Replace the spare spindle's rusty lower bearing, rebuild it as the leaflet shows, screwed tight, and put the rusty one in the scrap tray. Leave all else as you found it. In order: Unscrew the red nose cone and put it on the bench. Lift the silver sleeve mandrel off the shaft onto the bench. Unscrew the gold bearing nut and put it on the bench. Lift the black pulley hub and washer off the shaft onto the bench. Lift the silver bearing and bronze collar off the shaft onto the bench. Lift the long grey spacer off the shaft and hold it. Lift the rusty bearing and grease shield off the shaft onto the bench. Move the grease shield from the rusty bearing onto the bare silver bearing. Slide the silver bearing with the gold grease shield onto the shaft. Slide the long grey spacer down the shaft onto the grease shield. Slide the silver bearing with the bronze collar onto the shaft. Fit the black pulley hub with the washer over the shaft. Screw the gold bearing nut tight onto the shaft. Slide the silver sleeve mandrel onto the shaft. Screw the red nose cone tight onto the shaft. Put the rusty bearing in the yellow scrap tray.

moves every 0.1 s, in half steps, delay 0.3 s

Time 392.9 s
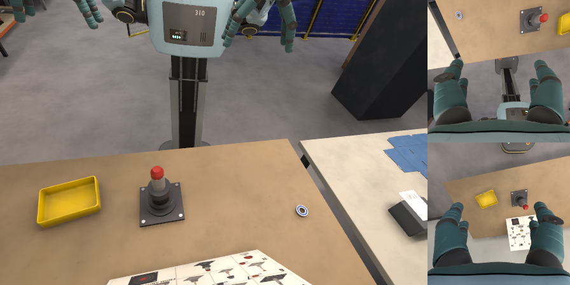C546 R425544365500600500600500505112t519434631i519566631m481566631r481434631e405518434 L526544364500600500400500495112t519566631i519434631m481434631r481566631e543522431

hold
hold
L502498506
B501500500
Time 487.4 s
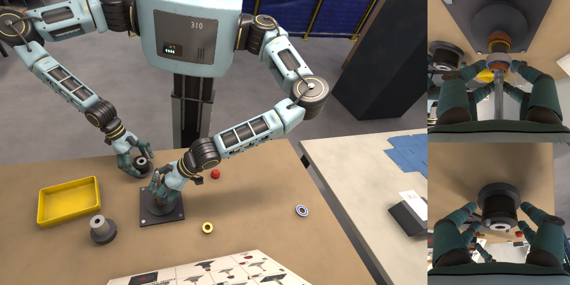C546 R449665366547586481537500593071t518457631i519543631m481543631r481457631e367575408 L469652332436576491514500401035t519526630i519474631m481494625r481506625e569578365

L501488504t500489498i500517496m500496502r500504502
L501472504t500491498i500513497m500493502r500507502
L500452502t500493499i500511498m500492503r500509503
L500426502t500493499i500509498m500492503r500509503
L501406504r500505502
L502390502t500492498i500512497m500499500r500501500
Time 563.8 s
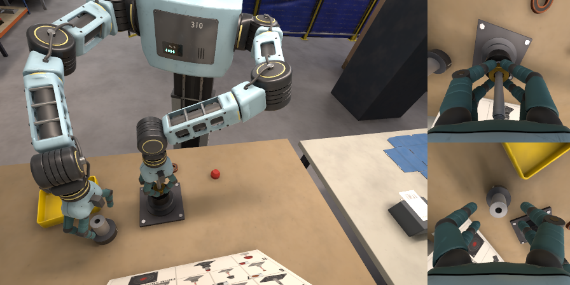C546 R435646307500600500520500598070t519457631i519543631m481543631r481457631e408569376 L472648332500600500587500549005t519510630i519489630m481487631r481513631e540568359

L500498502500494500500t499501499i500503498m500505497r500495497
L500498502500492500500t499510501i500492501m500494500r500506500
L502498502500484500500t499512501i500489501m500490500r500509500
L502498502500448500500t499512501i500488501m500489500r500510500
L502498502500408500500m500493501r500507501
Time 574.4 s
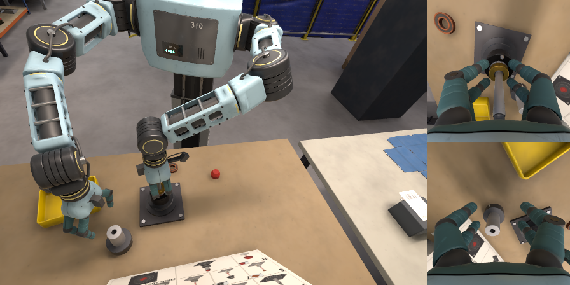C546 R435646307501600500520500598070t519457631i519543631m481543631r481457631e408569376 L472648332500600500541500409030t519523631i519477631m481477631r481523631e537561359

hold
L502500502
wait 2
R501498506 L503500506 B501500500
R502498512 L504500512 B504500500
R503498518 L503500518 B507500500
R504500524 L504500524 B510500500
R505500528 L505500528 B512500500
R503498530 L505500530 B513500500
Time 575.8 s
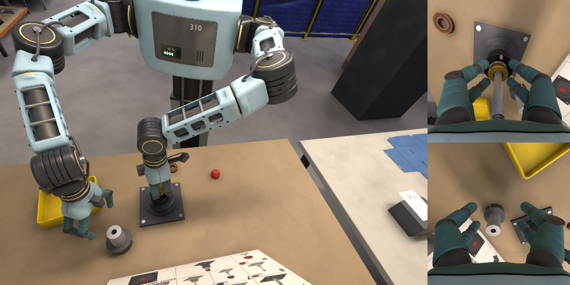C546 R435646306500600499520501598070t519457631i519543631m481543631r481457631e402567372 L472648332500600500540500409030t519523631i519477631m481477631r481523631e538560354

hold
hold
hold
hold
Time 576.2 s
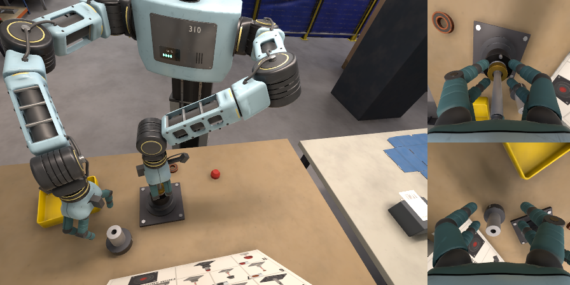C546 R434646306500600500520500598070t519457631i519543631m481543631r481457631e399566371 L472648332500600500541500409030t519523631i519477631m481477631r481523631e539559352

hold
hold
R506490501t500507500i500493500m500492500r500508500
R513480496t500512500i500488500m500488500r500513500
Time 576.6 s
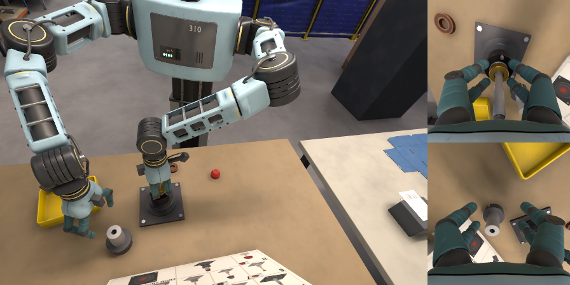C546 R435646307501600500520500598070t519457631i519543631m481543631r481457631e400566371 L472648332500600500540500409030t519523631i519477631m481477631r481523631e539559352

R527472489t500512500i500488500m500488500r500512500
R539474481t500501500i500498500m500498500r500502500
R551492475t500505499i500492499m500492499r500508499
R556512472t500504500i500495500m500495500r500504500
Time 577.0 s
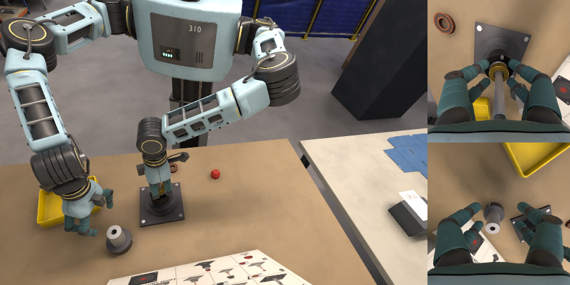C546 R436644306501600500520500598054t519466631i519536631m481536631r481465631e400565371 L472648332500600500540500409030t519523631i519477631m481477631r481523631e539559352

R551522477t500505499i500494499m500494499r500506499
R538522484t500501500i500498500m500499500r500501500
R523514492
Rr500499501
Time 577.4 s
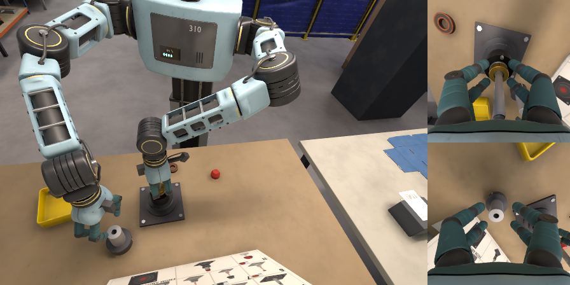C546 R444644302500600500520500598042t519471631i519529631m481529631r481472631e409567368 L472648332500600500540500409030t519523631i519477631m481477631r481523631e539559352

hold
hold
Lt499494500i500506500m500506500r500494500
Lt499488500i500513500m500512500r500488500
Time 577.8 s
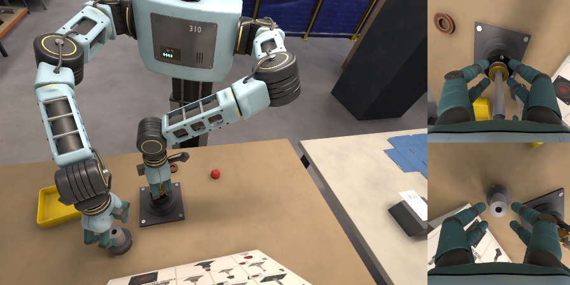C546 R448646300500600500520500598040t519472631i519528631m481528631r481472631e416570367 L472648332500600500540500409030t519523631i519477631m481477631r481523631e539559352

Lm500512500
Lt500497499i500506498m500506498r500494498
Lt500495497i500510496m500510496r500490496
Lt500490495i500515492m500516492r500484492
L500498502500508500500i500515493
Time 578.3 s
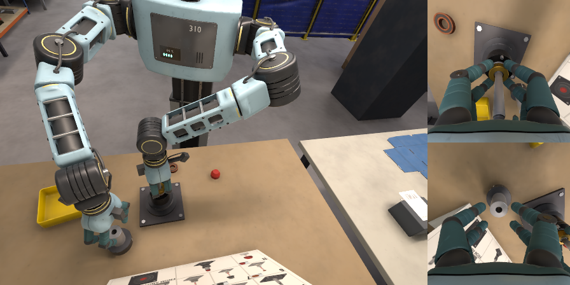C546 R448646300500600500520500598040t519472631i519528631m481528631r481472631e416570367 L472648332500600500540500409012t518514631i519486632m481485631r481515631e539559352

L500498502500546500500
L500496502500590500500
L500496502500622500500
L500496502500634500500t500493497
L500498502500638500500
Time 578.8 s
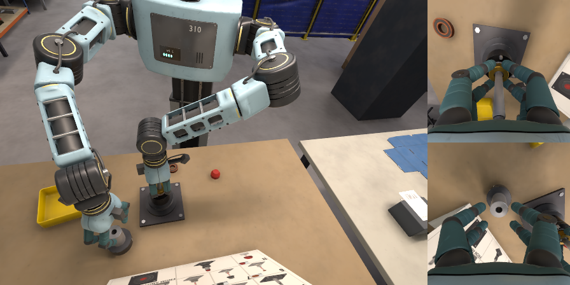C546 R448646300500600500520500598040t519472631i519528631m481528631r481472631e416570367 L472648332500600500527500404008t519512630i519488630m481487630r481513630e539560352

L500498502500638500500
L500496502500638500500
L500496502500638500500
L500496502500638500500e500506500
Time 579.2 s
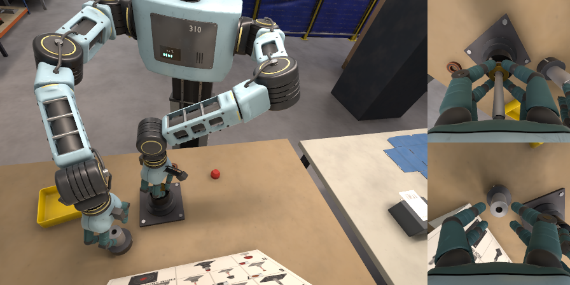C546 R448646300500600500520500598040t519472631i519528631m481528631r481472631e416570367 L472648332500600500451500413008t519512629i519488630m481488630r481513630e540562352

L500496502500638500500
L500496502500638502500
L500496502500638502500
L500496502500638500500
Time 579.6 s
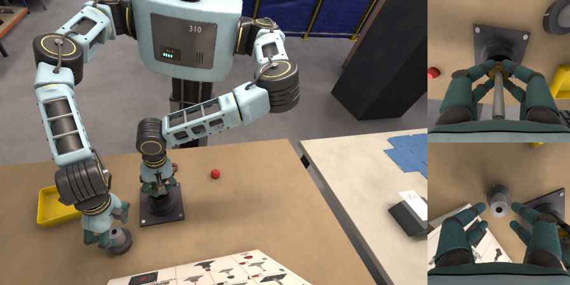C546 R448646300500600500520500598040t519472631i519528631m481528631r481472631e416570367 L472648332500600500403500476008t519512629i519488630m481488630r481513630e540563352

L500496502498638500500e500504500
L501496504498638500500
L501496504500638500500
L500496502500638500500
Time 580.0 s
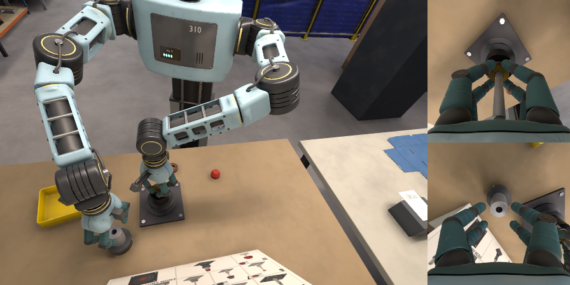C546 R448646299500600500520500598040t519472631i519528631m481528631r481472631e416570367 L472648332500600500417500555008t519512629i519488630m481488630r481513630e541564352

L500496502500636500500
L501496504500620500500
L501496504500602500500e500500500
L501496504500584500500
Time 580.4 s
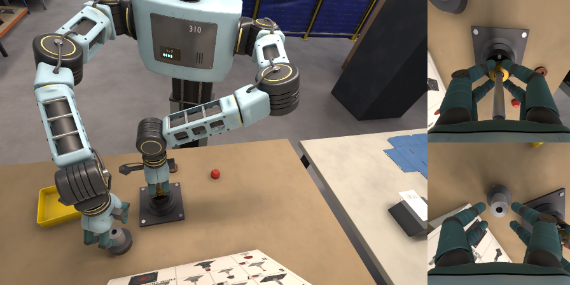C546 R448646299500600500520500598040t519472631i519528631m481528631r481472631e416570367 L472648332500600500483500599007t519511629i519488630m481488630r481513630e541565351

L501496504500572500500
R499498506 L501496504500562500500
R499500506 L501496504500552500500
R499508504500500502500 L501496506500536500500
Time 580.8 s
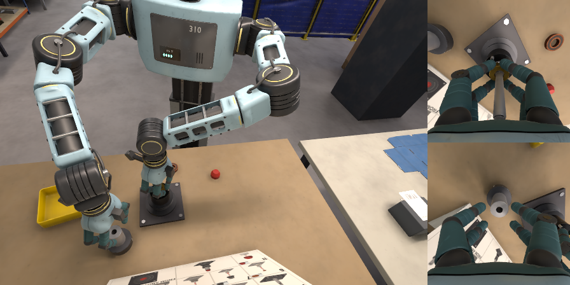C546 R448646299500600500520500598040t519472631i519528631m481528631r481472631e416570367 L472648332500600500541500591005t521508629i519487630m481491629r481512630e541565351

R499520504
R499534504
R499542506
R499538506
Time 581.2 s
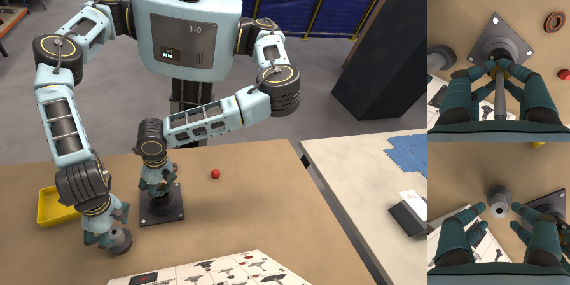C546 R448647299500600500520500598040t519472631i519528631m481528631r481472631e416570367 L472648332500600499564501577003t522506628i519487630m481495628r481511629e542566351

R501526506
R501512506
hold
hold
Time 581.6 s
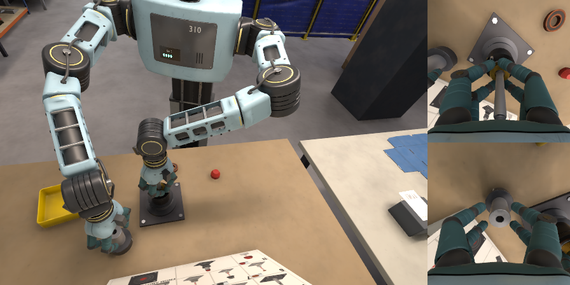C546 R447654299500600500520500598040t519472631i519528631m481528631r481472631e418574367 L472648332500600499565501576003t523506628i519487630m481496628r481511629e542566351

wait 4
R499494508
hold
hold
hold
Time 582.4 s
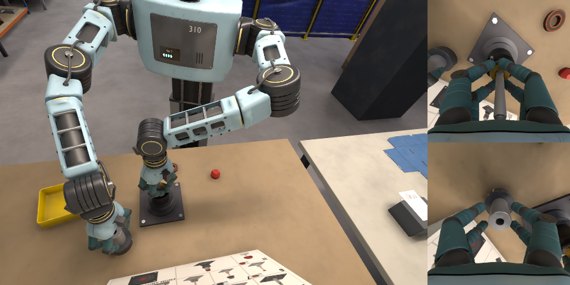C546 R448655299500600500520500598040t519472631i519528631m481528631r481472631e419575367 L472648332500600499565501576003t523506628i519487630m481496628r481511629e542566351

Rt500505501i500495501m500495501r500506500 Lt497499499m500505497r500488495
Rt500511501i500489501m500489501r500512500 Lt497503500i500509496m500498499r500494497
Rt500512500i500488500m500489500r500512500 Lt497513502i500496499m500487502r500506500
Rt500513500i500487500m500487500r500513500 Lt497520504i500488501m500478504r500515502
R501498506t500504498i500494498m500494498r500505498 Lt497521503i500487501m500477504r500516502
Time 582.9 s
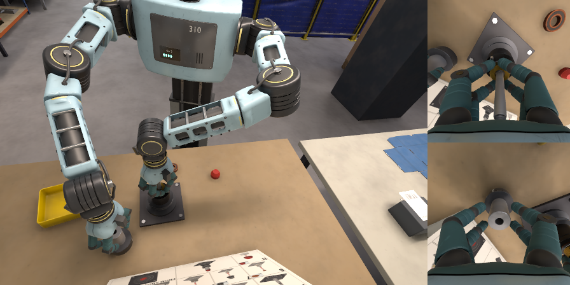C546 R447655300500600500520500598038t519473631i519527631m481527631r481473631e418575367 L472648332500600499565501576003t523506628i519487630m481496628r481511629e542566351

Rt500508496i500486494m500486494r500514494 Lt497514502i500489501m500480503
Rt500515492i500476487m500476487r500526486 Lt499504500i500495500m500492500
Rt500519490i500472484m500472484r500531482 Lm500499500r500502500
Rt500518492m500473486r500529484 L500498502
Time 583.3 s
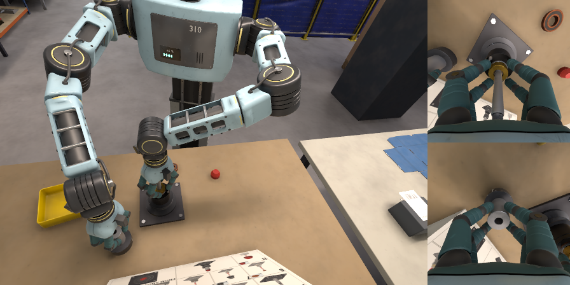C546 R448655300500600500520500598016t519484632i519516632m481517632r481483632e419575367 L472647332500600500566500575030t520523631i519478631m481479631r481522631e542565351

Rt499516493i500474486 L500486502t500499500
L500468502
Rm500474486 L500434502
L501406504
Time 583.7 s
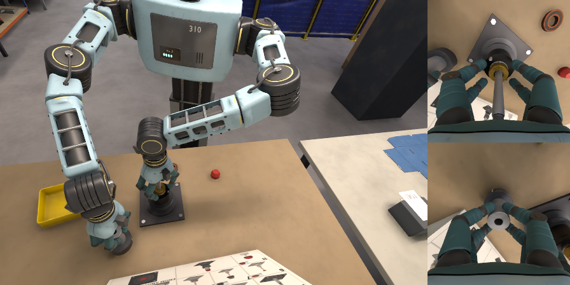C546 R448655300500600500520500598009t520488629i519513630m481514630r481485630e419575367 L472648332500600500566500575039t519528631i519473631m481472631r481527631e542566351

L501386504500490500500
L503382506502476500500e511444506
L512396510502446500500e513444508
L521416517502418498500
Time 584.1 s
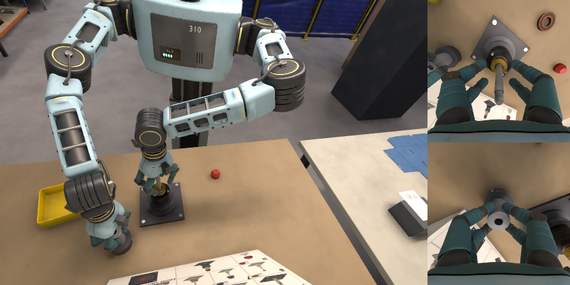C546 R448655300500600500520500598009t520488629i519513630m481514630r481485630e419575367 L472639332499600500566501575038t519527631i519473631m481473631r481527631e543561352

L537450526500394498500
L549478537500384500500
L556506541500378500500
L558524543502378500500e549488512
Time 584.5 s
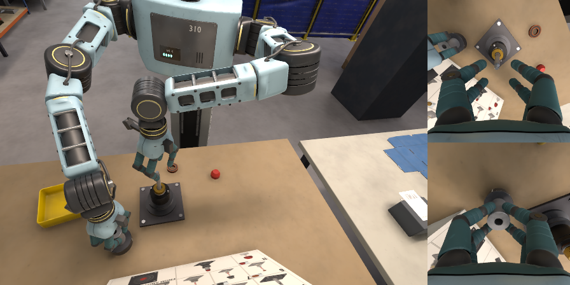C546 R448655300500600500520500598009t520488629i519513630m481514630r481485630e419575367 L474621333499600500544500590038t519527631i519473631m481473631r481527631e547551353

L556538541502378500500
L553544540502378500500
L549548538502378500500
L549550538502376500500
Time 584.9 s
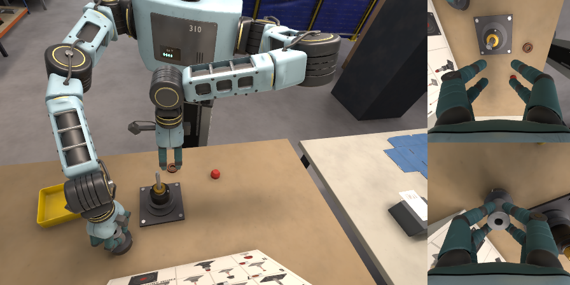C546 R448655300500600500520500598009t520488629i519513630m481514630r481485630e419575367 L482620339500600499476501597038t519527631i519473631m481473631r481527631e556547355

L549552537500376500500e532506509
L547554537500378500500e526506508
L546556535500378500500
Ri501474486m501474486r501529484 L544556535502378500500
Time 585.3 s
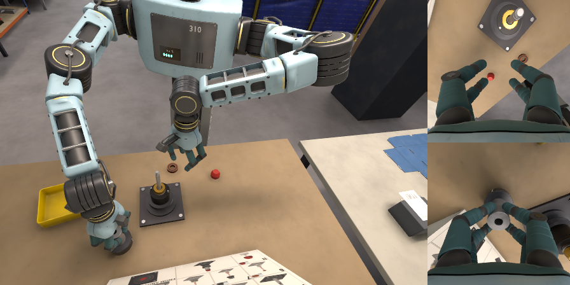C546 R448655300500600500520500598009t520488629i519513630m481514630r481485630e419575367 L491628346500600500417500556038t519527631i519473631m481473631r481527631e563548357

L544556535502378500500
L544556535502378500500
L546556535500378498500e523524506
L544556535500378498500e532540509
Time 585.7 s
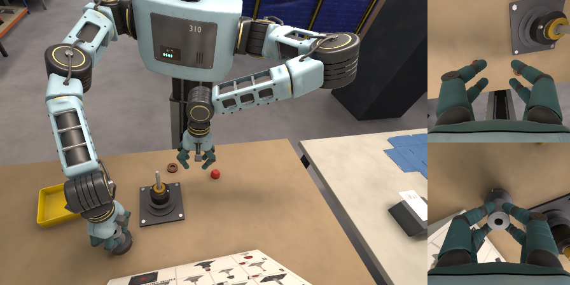C546 R448655300500600500520500598009t520488629i519513630m481514630r481485630e419575367 L499638351499600500401499486038t519527631i519473631m481473631r481527631e568549359

L544554535500378498500e541552513
L544554535500378500500e546568521
Rt498514494i501474486m501474486r501529484e506504499 L544554535500378500500e551572528
Ri501474486m501474486r501529484 L542554534500382500500e548566531
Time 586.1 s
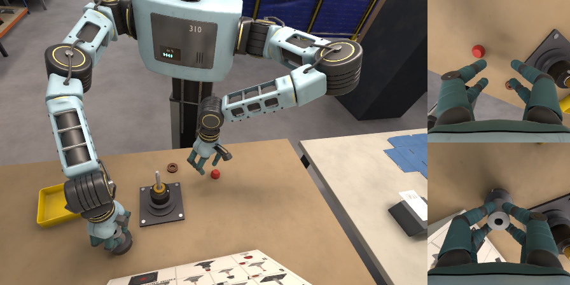C546 R448655300500600500520500598009t520488629i519513630m481514630r481486630e419575367 L507647357500600500435500424038t519527631i519473631m481473631r481527631e573554360

Ri501474486m501474486r501529484 L535544527500404500500
Ri501474486m501474486r501529484 L526532520500430500500
Ri501474486m501474486r501528484 L514516514500460500500
R501496506i501474485m501474485r501528484 L507506507
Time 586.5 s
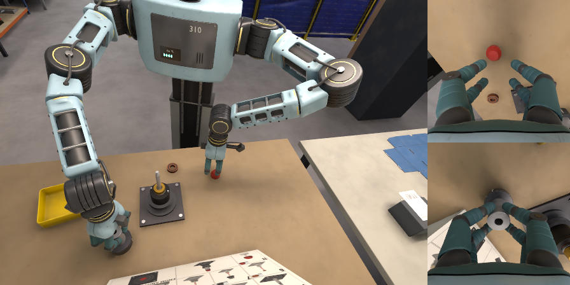C546 R448655300500600500520500598009t519488629i519513630m481514630r481486630e419576367 L515657362500600500502500400038t519527631i519473631m481473631r481527631e582566364

Ri501474485m501474485r501528484
Ri501474485m501474485r501528484
Ri501474486m501474486r501528484
Ri501474486m501474486r501528484
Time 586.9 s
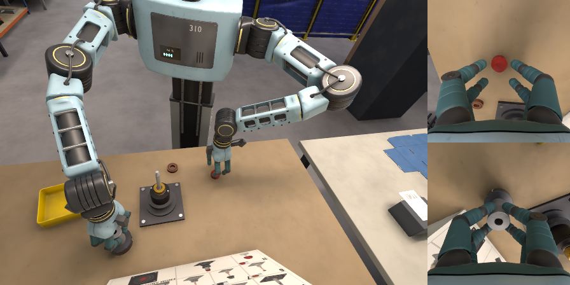C546 R448655300500600500520500598009t519487629i519513630m481514630r481486630e419576367 L518661365500600500534500406038t519527631i519473631m481473631r481527631e586570367

Ri502474486m502474486r502528484
Ri502474486m502474486r502528484
Ri502474486m502474486r502528484
Ri502475486m502474486r502528484
Ri502475486m502474486r502528484
Ri502475486m502474486r502528484
Ri502474486m502474486r502528484
R501494504i502474486m502474486r502528484
R501492504i502475486m502474486r502528484
R501486504i502475486m502474486r502528484
R501468506500502500500i502474486m502474486r502528484
R501448506500504500500i502474486m502474486r502528484
R504420512498508500500i502474486m502474486r502528484
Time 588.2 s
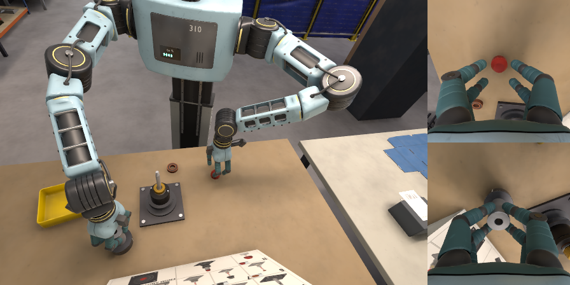C546 R448655300500600500520500598009t519487629i519513630m481514630r481485630e419575367 L518661365500600500534500406038t519527631i519473631m481473631r481527631e586570367

R507396517498512500500i502474486m502474486r502528484
R515378528500516498500i502474486m502474486r502528484
R522372535502518498500i502474486m502474486r502529484
R530374544502518500500i502474486m502474486r502528484
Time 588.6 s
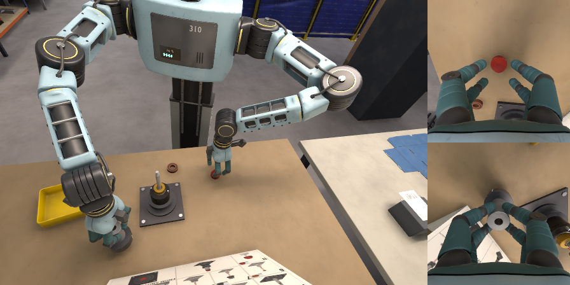C546 R449647300499600500523500597009t519487629i519513630m481514630r481485630e416571367 L518661364500600500534500406038t519527631i519473631m481473631r481527631e586570367

R535378551502520500500i502474485m502474485r502529483
R540384560502520500500i502474485m502474485r502529483
R545388565500520500500i502474485m502474485r502529483e490436516
R548398569502520500500i502474486m502474486r502528484e497440517
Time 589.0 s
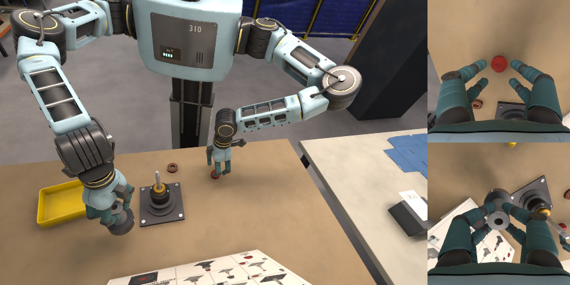C546 R452627306500600499533501594009t519487629i519513630m481514630r481485630e409559368 L518661365500600500534500406038t519527631i519473631m481473631r481527631e586570367

R548412569502518500500i502474486m502474486r502528484e504448513
R535440551i502474486m502474486r502529484e504466510
Ri502474485m502474485r502529483e505484503
R504486510i502474485m502474485r502529483
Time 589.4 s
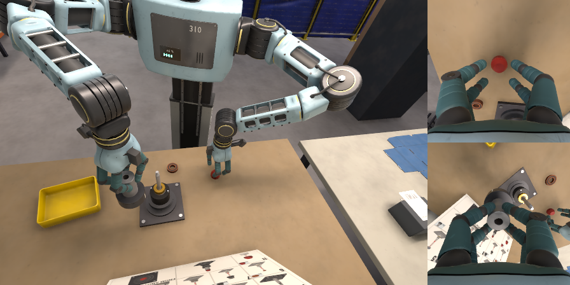C546 R460610316499600499544501590009t519487629i519513630m481514630r481486630e406548371 L518661365500600500534500406038t519527631i519473631m481473631r481527631e586570367

Ri502474485m502474485r502529483
Ri502474486m502474486r502529484
Ri502474486m502474486r502529484
Ri502474485m502474485r502529483
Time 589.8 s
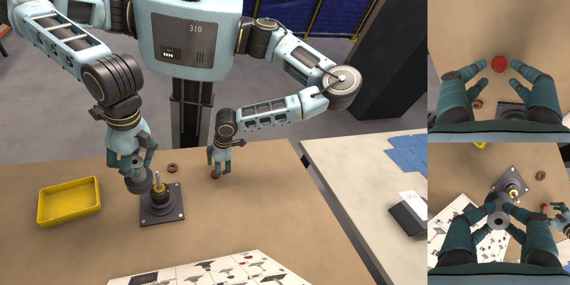C546 R464605321500600500547500588009t519487629i519513630m481514630r481486630e407543372 L518661365500600500534500406038t519527631i519473631m481473631r481527631e586570367

Ri502474485m502474485r502529483 L499498506
R499494504i502474485m502474485r502529483
Ri502474485m502474485r502529483 L497498505
Ri502474485m502474485r502529483
Ri502474485m502474485r502529483
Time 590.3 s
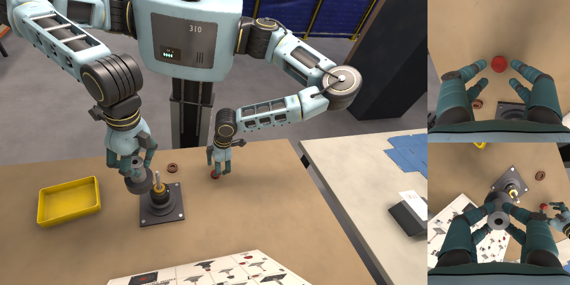C546 R464605321500600500547500588009t519487629i519513630m481514630r481486630e407543372 L518661365500600500534500406038t519527631i519473631m481473631r481527631e586570367

Ri502474485m502474485r502529483
Ri502474485m502474485r502529483
R509488517498504500500i502474485m502474485r502529483
R525482538498508500500i503474485m503474485r502529483
R538482557500512500500i503474485m503474485r502529483
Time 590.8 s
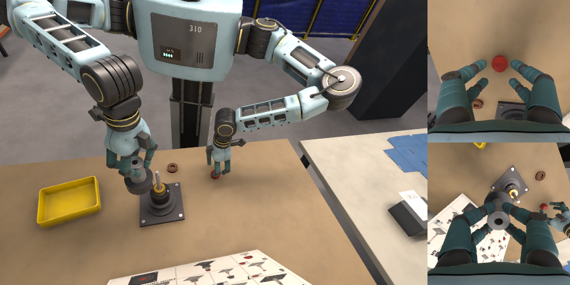C546 R464605321500600500547500588009t519487629i519513630m481514630r481486630e407543372 L518661365500600500534500406038t519527631i519473631m481473631r481527631e586570367

R540490560500512500500i503474485m503474485r503529483
R535500553502510500500i503474485m503474486r503529483
R525506538500508500500i503474485m503474486r503529483
R514504524i503474485m503474486r503529483
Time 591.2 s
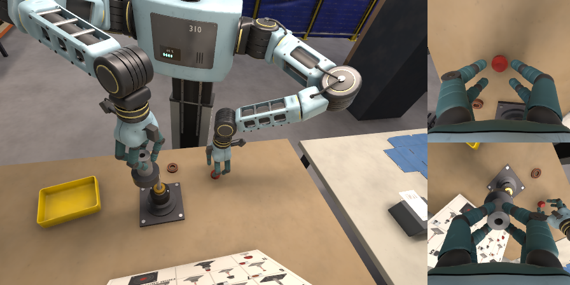C546 R468604327500600500552501586009t519487629i519513630m481514630r481486630e407541373 L518661365500600500534500406038t519527631i519473631m481473631r481527631e586570367

R506500513i503474485m503474486r503529483
Rt498514494i503474485m503474486r503529483
Ri503474485m503474486r503529483
Ri503474485m503474486r503529483
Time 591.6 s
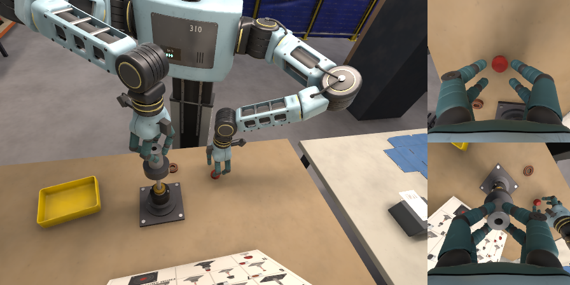C546 R472606332499600500555501583009t519487629i519513630m481514630r481486630e408541373 L518661365500600500534500406038t519527631i519473631m481473631r481527631e586570367

Ri503474485m503474486r503529483
Ri503474485m503474486r503529483
Ri503474485m503474486r503529483
R496492503i503474485m503474486r503529483
Ri503474485m503474486r503529483 L498500502
R496492503i503474485m503474486r503529483
Ri503474485m503474486r503529483
Ri503474485m503474486r503529483
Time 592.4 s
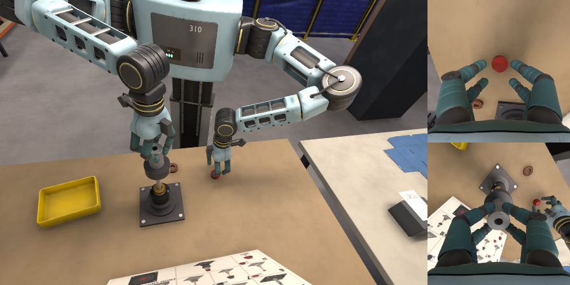C546 R472606333499600500555500583010t519487630i519513630m481514630r481486630e408541373 L518661365500600500534500406038t519527631i519473631m481473631r481527631e586570367

Ri503474485m503474486r503529483
R499494504i503474485m503474486r503529483
R499500504500496498500i503474485m503474486r503529483 L500510502
R499510504500494498500i503474485m503474486r503529483 L500522502498500498500
R499532504500492498500i503474485m503474486r503529483 L500538500
R499552504500492500500i503474485m503474486r503529483 L500546500
R498564502i503474485m503474486r503529483 L500540502
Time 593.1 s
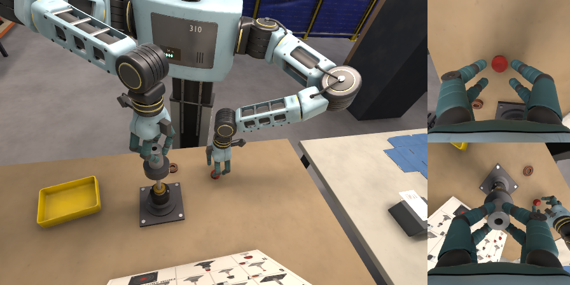C546 R472606333500600500555500584010t519487630i519513630m481514630r481486630e407541373 L518662365500600500534500406038t519527631i519473631m481473631r481527631e585571367

R499566504i503474485m503474486r503529483 L500528502
R499562504i503474485m503474486r503529483
R499562506i503474485m503474486r503529483
R499556504i503474486m503474486r503529483 L501500504
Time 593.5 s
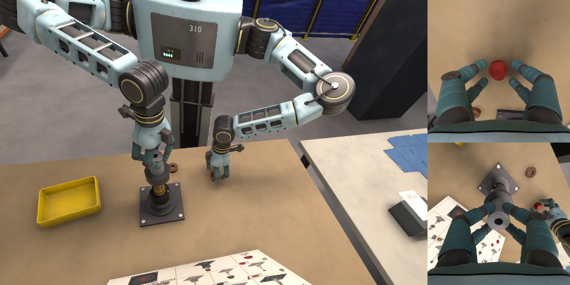C546 R472615333500600500551500586010t519487630i519513630m481514630r481486630e407545371 L518669364500600500534500406038t519527631i519473631m481473631r481527631e583574366

R499552504i503474486m503474486r503529483 L501500504
R501540504i503474486m503474486r503529483e507518495
R499528504i503474485m503474486r503529483e506510497
R499516504i503474485m503474486r503529483e506508497
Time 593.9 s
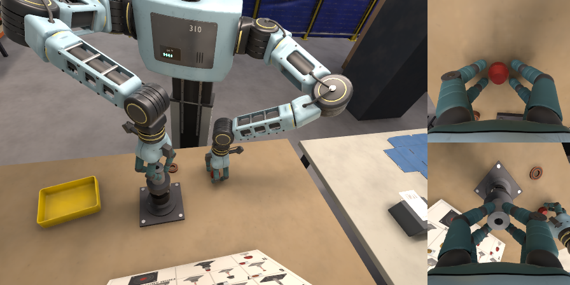C546 R472627333500600500551500586009t519487630i519513630m481514630r481486630e408550370 L518671364500600499534499406038t519527631i519473631m481473631r481527631e583575366

R499506504i503474485m503474486r503529483e504506497
Ri503474485m503474486r503529483e502508498
Ri503474485m503474486r503529483
Ri503474485m503474486r503529483
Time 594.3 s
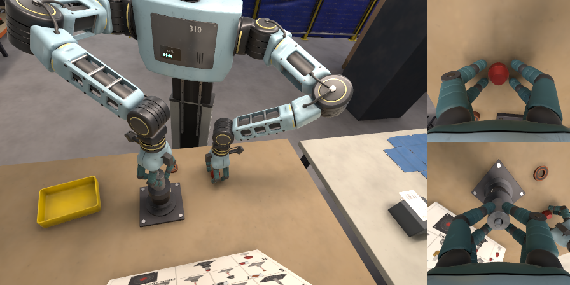C546 R472634333500600500551500586009t519487630i519513630m481514630r481485630e409553369 L518671364500600499534499406038t519527631i519473631m481473631r481527631e583575366

Ri503474485m503474486r503529483
Ri503474485m503474486r503529483
R498502502t499511496i503480490m503480490r502523488 Lt500494500i500506500m500507500r500494500
Rt500504499i501493497m501493497r501508497 Lt500488500i500512500m500513500r500488500
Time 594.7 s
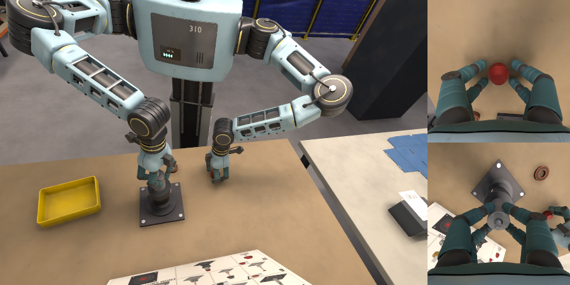C546 R472634333500600500551500586009t519487630i519513630m481514630r481485630e409554369 L518671364500600499534499406038t519527631i519473631m481473631r481527631e583575366

Rt500499500i500501500m500501500r500499500 Lt500488500i500512500m500513500r500488500
Rt500497500i500503500m500503500r500497500 Lt500489500i500512500m500511500r500488500
Rt499495500i500505500m500505500r500496500 Lt500494500i500505500r500495500
Rt499481500i500519500m500518500r500482500 Lt500499500i500501500m500503499r500499500
Rt499473500i500527500m500527500r500475500 Lt500495497i500507497m500510496r500493497
